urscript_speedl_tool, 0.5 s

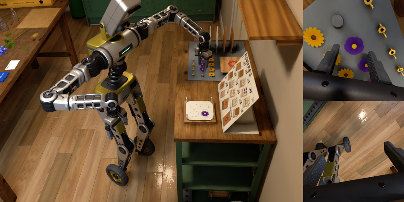R -261 1128 1050, 0 100 0, -59 0 -81, 110. L 264 1193 1680, 0 100 0, -62 0 78, 52. Base. Camera 1253, -5 67 74, 100 8 0

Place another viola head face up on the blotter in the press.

speedl(in_tool([0.000, 0.000, 0.000, 0.00, 0.00, 0.00]), a=5) # right
rq_move(0) # right
speedl(in_tool([-0.001, 0.004, 0.036, 0.00, 0.00, 0.00]), a=5) # left
rq_move(134) # left
set_base([0.000, 0.000, 0.000])
